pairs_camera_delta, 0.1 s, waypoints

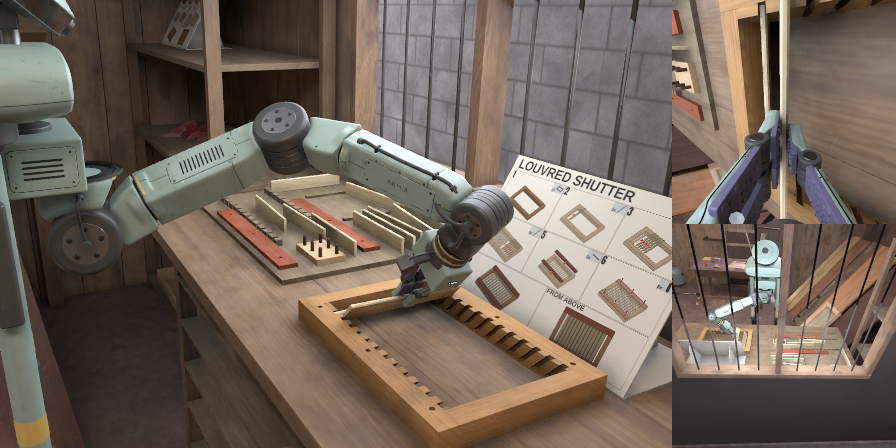R 125 122 1113, -34 55 76, 34 83 -44, 6. Base. Camera 541, 1 -95 -32

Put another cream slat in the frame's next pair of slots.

position x=-2 y=+6 z=+10 rotation rx=-0.2 ry=+0.2 rz=-0.3 grip=-6 | base forward=+0 left=+0 turn_left=+0.0
